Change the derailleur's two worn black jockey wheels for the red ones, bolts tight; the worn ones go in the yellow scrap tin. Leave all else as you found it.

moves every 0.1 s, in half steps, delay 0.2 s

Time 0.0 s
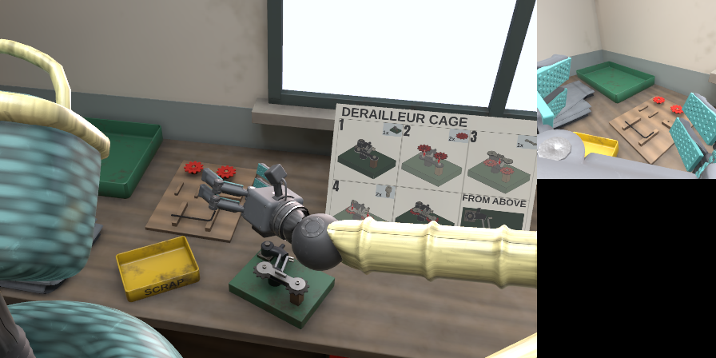C539 R481664448438507578575535557112e621632351

hold
R500496500
R500486500e500486500
R499472499e500472500
R497460500e500462500
R499452501e499456499
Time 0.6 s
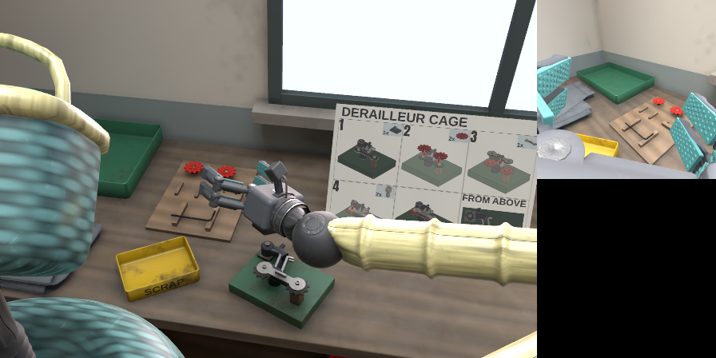C539 R481662448438506578574535557112e621630350

R500452500e499454499
R499456499e500456500
R497454500e500456500
R499460501e500460500
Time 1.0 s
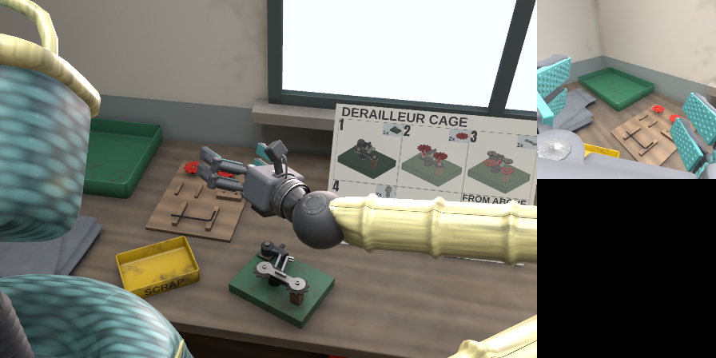C539 R481651448438507578575535557112e621621350

R500462500e500462500
R500462500e500460500
R499462499e500462500
R497462500e500462500
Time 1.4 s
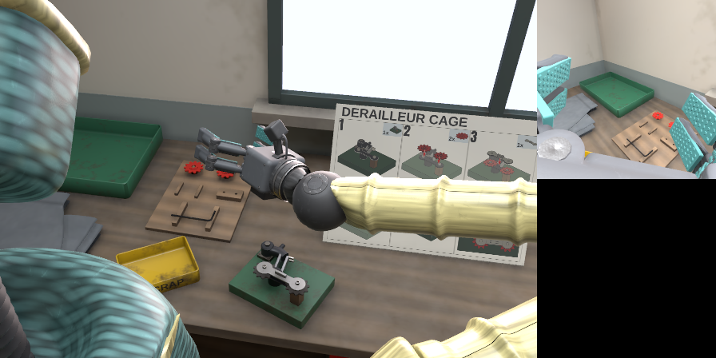C539 R481642448438506578574535557112e621612350

R499464501e500464500
R500466500e500468500
R500466500e501466501
R499470499e501466504
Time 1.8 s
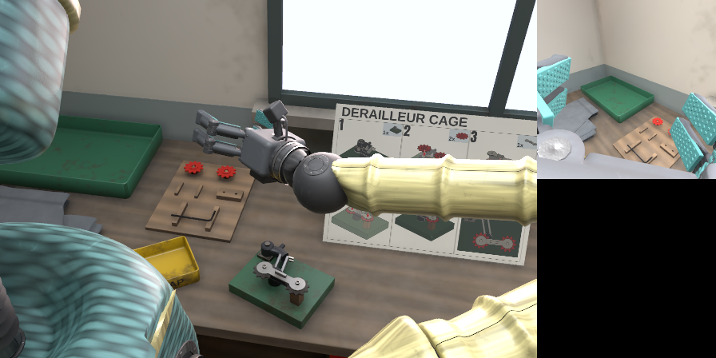C539 R481634448438507578575535557112e621603350

R497482500e503476503
hold
hold
hold
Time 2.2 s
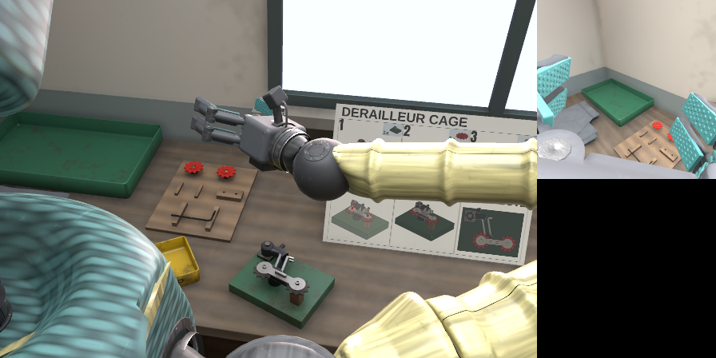C539 R481629448438507578575535557112e621597351

hold
hold
R501512510499492496500
R507528521499484490500
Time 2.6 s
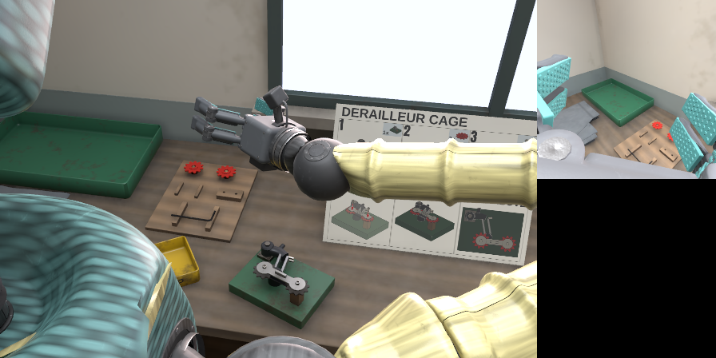C539 R481629448438507578574535557112e621597351

R513546531501472480500
R518562533502462473500
R524576519507454466500
R531584501510450458500
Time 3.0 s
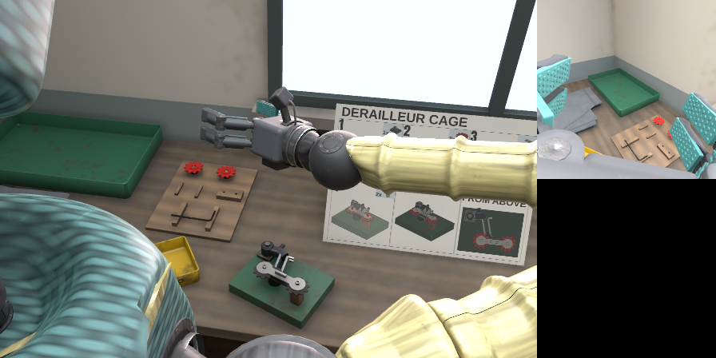C539 R483637453427514567568527568112e621599350

R535574473514450451500
R532560450516452447500e502478484
R526554443514454442500
R520552445513456438500
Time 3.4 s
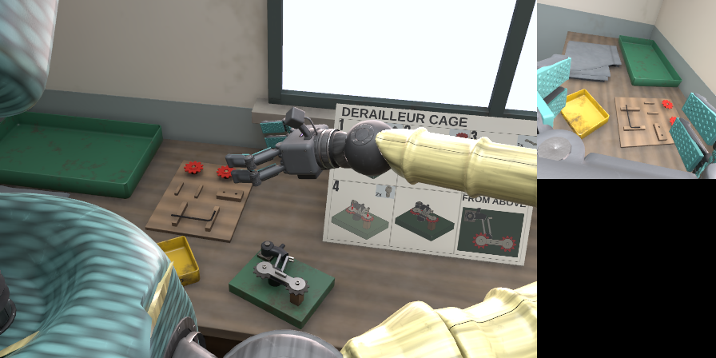C539 R490654451416536540543501590112e623607348

R514552451510458435500e474414530
R511554454507462432500e461406548
R505554459505464429500e443392571
R502552465500464431500e427390589
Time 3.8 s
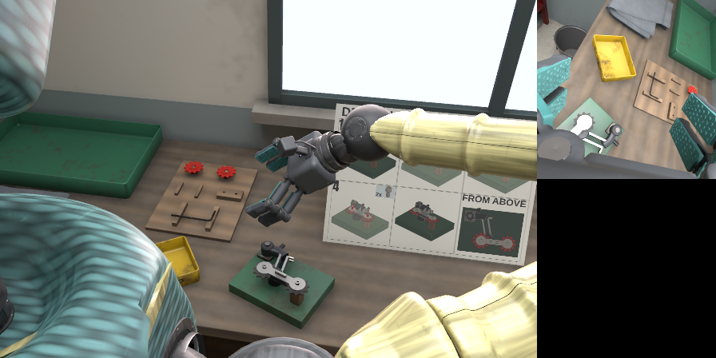C539 R494666439430569520507479598112e621595349

R501552472496468432500e417408598
R501550477495472436500e405416604
R502548482493476443500e397422603
R500544489494478450500e394434598
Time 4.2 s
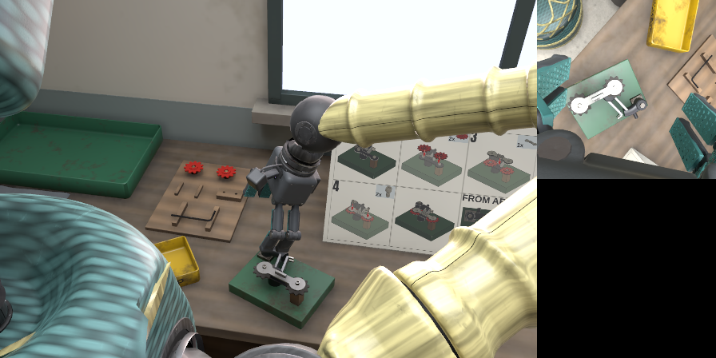C539 R495678432468595507473484595112e607575366

R499538493494484464500e417462576
R499532496496494482500e451486547
R500528497499498493500e475500526
R500524497e488508517
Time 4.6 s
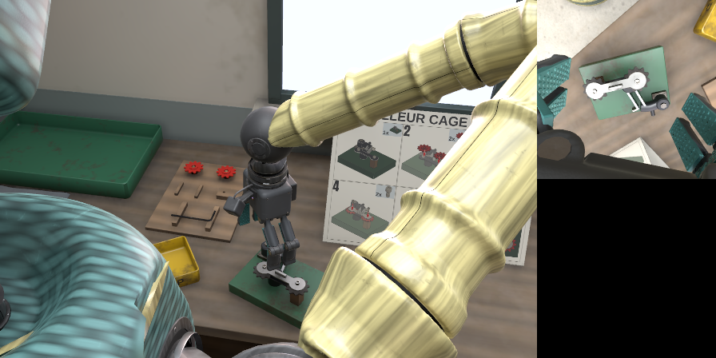C539 R496687430498600500458499591112e588563385

R499514499e497508508
R497504500
hold
hold
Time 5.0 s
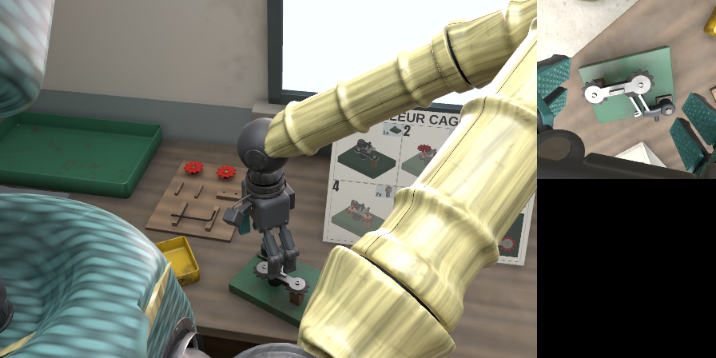C539 R496692430500600500457500590112e585564389

R511506495500500500460
R523512489500500500460
R530516485500500500460
R530518485500500500460
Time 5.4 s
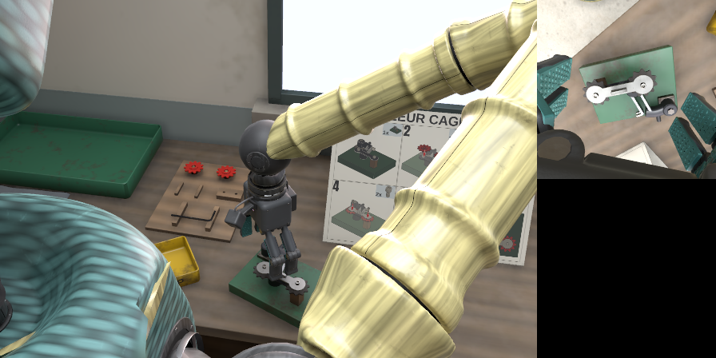C539 R497692429500600500457500590104e585564389

R527518485500500500460e523514484
R526520484500500500460e522518485
R523526486501500499475e517518492
R517528492
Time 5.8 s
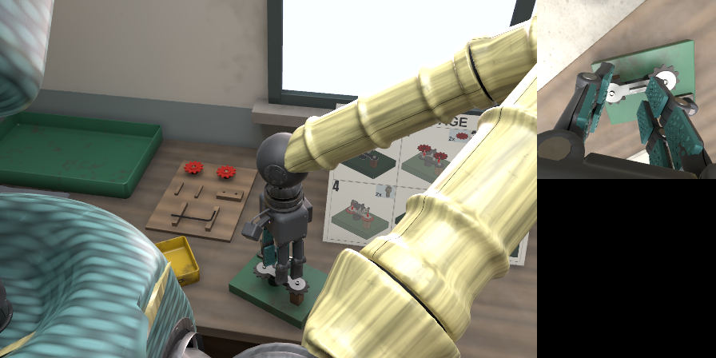C539 R504697426500600500457500590027e590567385

R509526497
R501520499
R499512499
hold
